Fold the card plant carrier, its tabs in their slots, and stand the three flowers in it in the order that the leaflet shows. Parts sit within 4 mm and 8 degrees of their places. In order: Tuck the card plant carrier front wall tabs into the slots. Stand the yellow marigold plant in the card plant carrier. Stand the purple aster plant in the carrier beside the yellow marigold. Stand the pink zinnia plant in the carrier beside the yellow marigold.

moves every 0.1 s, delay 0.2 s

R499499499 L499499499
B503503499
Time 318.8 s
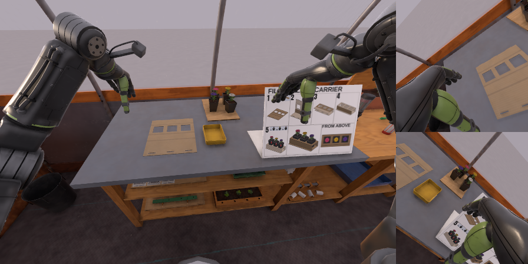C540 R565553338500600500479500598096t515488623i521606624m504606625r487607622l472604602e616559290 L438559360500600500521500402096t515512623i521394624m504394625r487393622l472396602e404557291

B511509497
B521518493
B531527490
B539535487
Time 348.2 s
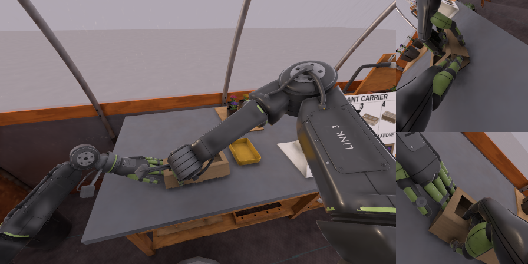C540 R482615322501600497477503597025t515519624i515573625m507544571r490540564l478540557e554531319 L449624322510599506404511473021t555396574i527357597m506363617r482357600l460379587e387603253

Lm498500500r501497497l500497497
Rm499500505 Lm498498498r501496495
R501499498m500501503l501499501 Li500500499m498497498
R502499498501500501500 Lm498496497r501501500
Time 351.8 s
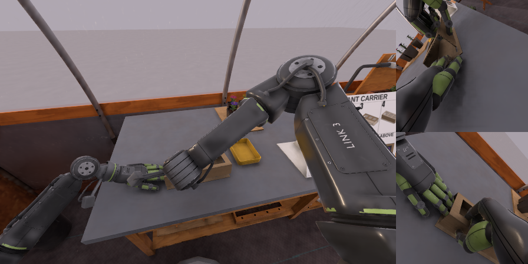C540 R481611317501600499477501597000t517542620i517553620m506544570r490540563l479539556e551528319 L447632321515599509405516474034t555396574i528353589m505341593r483352591l461379587e387606247

Rt502526486i504476488m500500497r500500497l500500498 Li501506508m500513516r499503506
Rt503528485i505474486m500500497l500500498 Li501506509m500513516
Ri505473486m500500497r500501497l500501498 Li501507509m500514516
R501503500 Li501507509r499505506
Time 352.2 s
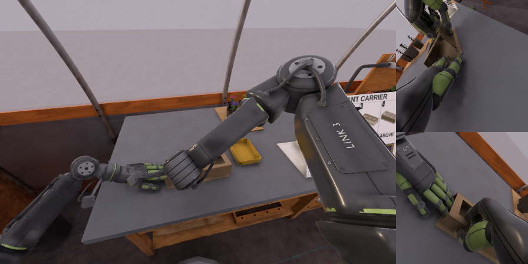C540 R481611317501600499477501597000t517542621i517553621m506544566r490540560l479539554e551528319 L447632321515598509405517474033t555396574i528353591m505342595r482353594l461379587e387606247

R500509501t503529484m500501498r500501498l500501498 Li501508509m500514516r500506507
R500513501 Li501508510m500514516r500506507
R500514501t504530483m500501498r500501499l500501499 Li501508510m500515516r500506507
R501510501 Lm500517518
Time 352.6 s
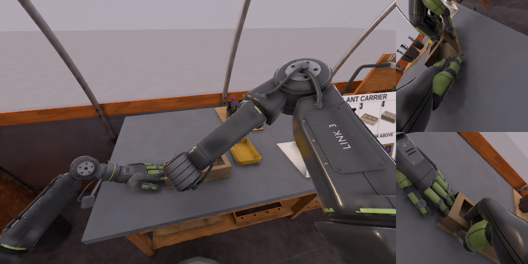C540 R481614317500600499477501597000t516541621i517552622m507545564r490541557l478541552e550531320 L447631321516598509405517474032t555396574i527354594m505343597r482354596l461378587e386606247

R501506500501499500500 Li501508509m500518519
R501504501t504531482r499501499 Li501507508m501519519r500505506
R500503503 Lm501517517
R500502504 Li501507507
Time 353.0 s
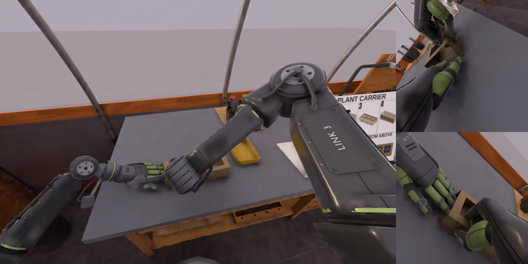C540 R481615318500600501476499597000t516541621i517552622m507545562r490542557l478541551e549532321 L447631321516598510405518474031t555396574i527355596m504344600r482355598l461378587e386606248

R500502504 Lr501504504
R500502505 Lm501517516r501504504
R500501505 Li501507507
R500501505
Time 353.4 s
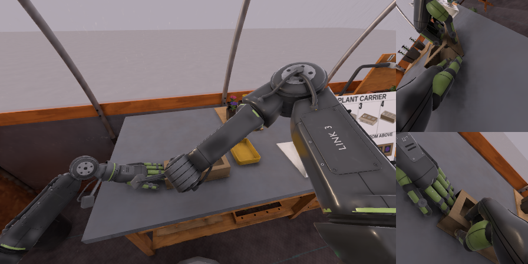C540 R481615319500600500476500597000t516541622i517552622m507545562r490542556l478541551e550532320 L448631321516598510405518474030t555396574i527356596m504345600r482356599l461378587e386606248

R500502504 Li501508508m501519517
R501502501 Lm501519518
R501500498 Lm501520518r501504503
Lm501521518r501503503
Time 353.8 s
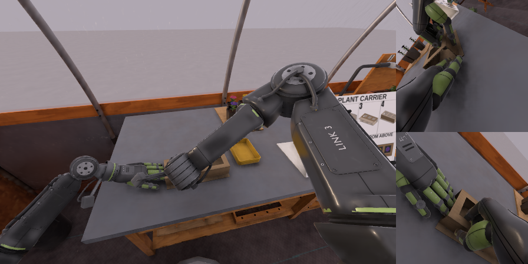C540 R480616319500600500476500597000t516541621i517552622m507545562r490542556l478541551e550532320 L448631321516598510405518474030t555396574i527356596m504345600r482356599l461378587e386606247

R501500498
Lr501504504
R501500498500500500500 Lm501521519r501503503
R500499500 Lr501502502
Li501508508m501522519r501503503
hold
